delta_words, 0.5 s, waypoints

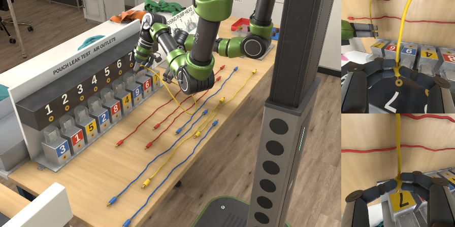R -33 909 1535, -39 91 -15, -37 -31 -88, 5, tips 0 -10 126, 12 12 130, -12 12 131. L -135 761 1405, -7 90 43, -59 30 -75, 5, tips 0 10 125, 12 -12 130, -12 -13 131. Base. Camera 971, -1 58 81, 100 2 0

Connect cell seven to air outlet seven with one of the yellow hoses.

R left 11 down 36 near 4 tipaway 0 close 5t500521483i500479487m500479485 L left 9 down 6 away 7 tipaway 0 close 5t500480485i500519487m500521486 B500500500
